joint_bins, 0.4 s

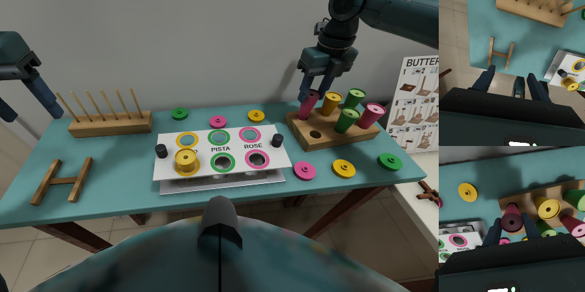R joints 99 41 -95 81 96 -92 26, 539 -243 111, 0 0 -100, 24 -97 0, 43. L joints 123 72 -101 115 108 -104 51, 369 329 197, 0 1 -100, 12 -99 -1, 68. Torso joints 355. Base. Head 0 50. Camera 106 0 418, 64 0 -77, 0 -100 0

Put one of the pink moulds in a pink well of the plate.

143 118 134 154 140 118 174 88 128 128 128 128 128 128 128 158 128 128 128 128 128 128
